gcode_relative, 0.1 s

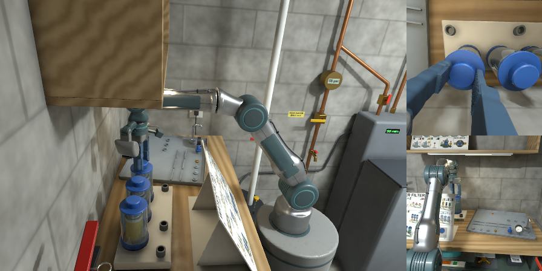R 567 322 191, 0 0 -100, -23 97 0, 41. Base. Camera 51 1014 720, 34 -84 -42, -91 -40 7

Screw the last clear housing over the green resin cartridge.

G91 G1 X0.0 Y0.0 Z0.0 A0.0 B0.0 C0.0 S52.9
